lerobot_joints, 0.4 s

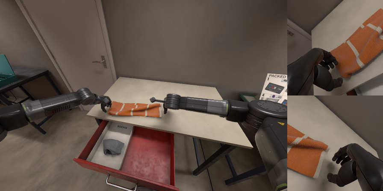R joints 85 38 -99 100 -140 73 -92, 560 -162 208, 8 -2 -100, 97 -23 8, 36, tips 15 21 125, 21 72 125, 4 72 126, -13 73 122, -27 75 109. L joints 88 51 -101 90 65 -44 39, 580 254 204, 1 0 -100, -97 23 -1, 37, tips 15 -21 124, 21 -75 126, 4 -72 125, -13 -73 122, -27 -75 109. Torso joints 305. Base. Camera 95 -1 713, 78 -1 -63, -2 -100 0
{"right_j1.pos": 85.3, "right_j2.pos": 37.5, "right_j3.pos": -98.6, "right_j4.pos": 100.2, "right_j5.pos": -140.3, "right_j6.pos": 72.8, "right_j7.pos": -91.9, "right_grip.pos": 38, "right_thumb_x.pos": 15.3, "right_thumb_y.pos": 20.9, "right_thumb_z.pos": 124.5, "right_index_x.pos": 20.8, "right_index_y.pos": 72.4, "right_index_z.pos": 125.2, "right_middle_x.pos": 4.0, "right_middle_y.pos": 72.1, "right_middle_z.pos": 125.7, "right_ring_x.pos": -12.6, "right_ring_y.pos": 72.6, "right_ring_z.pos": 121.9, "right_little_x.pos": -27.4, "right_little_y.pos": 75.1, "right_little_z.pos": 109.0, "left_j1.pos": 88.3, "left_j2.pos": 50.8, "left_j3.pos": -101.2, "left_j4.pos": 90.1, "left_j5.pos": 64.5, "left_j6.pos": -44.1, "left_j7.pos": 38.6, "left_grip.pos": 39, "left_thumb_x.pos": 14.8, "left_thumb_y.pos": -21.0, "left_thumb_z.pos": 124.3, "left_index_x.pos": 21.4, "left_index_y.pos": -74.8, "left_index_z.pos": 125.8, "left_middle_x.pos": 3.9, "left_middle_y.pos": -71.7, "left_middle_z.pos": 125.1, "left_ring_x.pos": -12.5, "left_ring_y.pos": -73.1, "left_ring_z.pos": 121.8, "left_little_x.pos": -27.3, "left_little_y.pos": -74.7, "left_little_z.pos": 109.0, "t1.pos": 305.2, "forward.pos": 0.0, "left.pos": 0.0, "turn_left.pos": 0.0}

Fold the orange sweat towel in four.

{"right_j1.pos": 85.3, "right_j2.pos": 38.9, "right_j3.pos": -98.4, "right_j4.pos": 104.0, "right_j5.pos": -137.7, "right_j6.pos": 75.1, "right_j7.pos": -91.3, "right_grip.pos": 38, "right_thumb_x.pos": 15.3, "right_thumb_y.pos": 21.0, "right_thumb_z.pos": 124.5, "right_index_x.pos": 20.8, "right_index_y.pos": 72.3, "right_index_z.pos": 125.2, "right_middle_x.pos": 4.0, "right_middle_y.pos": 72.2, "right_middle_z.pos": 125.7, "right_ring_x.pos": -12.6, "right_ring_y.pos": 72.6, "right_ring_z.pos": 121.8, "right_little_x.pos": -27.3, "right_little_y.pos": 75.1, "right_little_z.pos": 108.9, "left_j1.pos": 87.1, "left_j2.pos": 49.4, "left_j3.pos": -99.8, "left_j4.pos": 79.3, "left_j5.pos": 73.0, "left_j6.pos": -40.1, "left_j7.pos": 26.2, "left_grip.pos": 38, "left_thumb_x.pos": 15.2, "left_thumb_y.pos": -20.3, "left_thumb_z.pos": 124.0, "left_index_x.pos": 21.4, "left_index_y.pos": -72.4, "left_index_z.pos": 125.1, "left_middle_x.pos": 4.4, "left_middle_y.pos": -72.3, "left_middle_z.pos": 125.6, "left_ring_x.pos": -12.5, "left_ring_y.pos": -73.2, "left_ring_z.pos": 121.7, "left_little_x.pos": -27.3, "left_little_y.pos": -74.9, "left_little_z.pos": 109.0, "t1.pos": 305.7, "forward.pos": 0.0, "left.pos": 0.0, "turn_left.pos": 0.0}
